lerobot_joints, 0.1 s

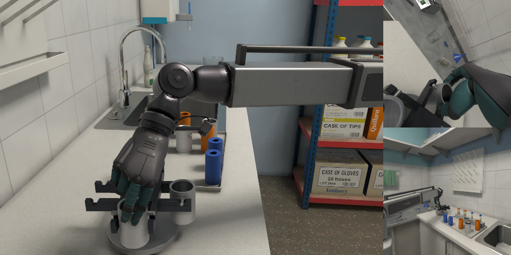R joints -18 94 245 30 -64 -81, 802 333 124, 35 -2 -93, 7 100 0, 44, tips 14 16 122, 24 75 123, 7 76 123, -8 29 64, -17 31 56. Torso joints 680. Base. Camera 691 819 465, 2 -93 -37, -100 -2 0
{"j1.pos": -18.1, "j2.pos": 93.7, "j3.pos": 244.6, "j4.pos": 30.3, "j5.pos": -64.0, "j6.pos": -81.3, "grip.pos": 48, "thumb_x.pos": 14.5, "thumb_y.pos": 16.4, "thumb_z.pos": 121.7, "index_x.pos": 24.1, "index_y.pos": 74.9, "index_z.pos": 122.7, "middle_x.pos": 6.8, "middle_y.pos": 76.4, "middle_z.pos": 123.2, "ring_x.pos": -7.9, "ring_y.pos": 28.6, "ring_z.pos": 63.6, "little_x.pos": -16.7, "little_y.pos": 31.5, "little_z.pos": 56.1, "t1.pos": 680.5, "forward.pos": 0.0, "left.pos": 0.0, "turn_left.pos": 0.0}

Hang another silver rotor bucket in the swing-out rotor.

{"j1.pos": -18.1, "j2.pos": 93.0, "j3.pos": 244.0, "j4.pos": 30.4, "j5.pos": -63.4, "j6.pos": -81.7, "grip.pos": 32, "thumb_x.pos": 15.7, "thumb_y.pos": 40.2, "thumb_z.pos": 115.1, "index_x.pos": 22.6, "index_y.pos": 62.6, "index_z.pos": 120.8, "middle_x.pos": 6.3, "middle_y.pos": 62.8, "middle_z.pos": 119.7, "ring_x.pos": -8.1, "ring_y.pos": 28.5, "ring_z.pos": 62.6, "little_x.pos": -16.2, "little_y.pos": 31.1, "little_z.pos": 57.5, "t1.pos": 680.6, "forward.pos": 0.1, "left.pos": 0.0, "turn_left.pos": 0.0}
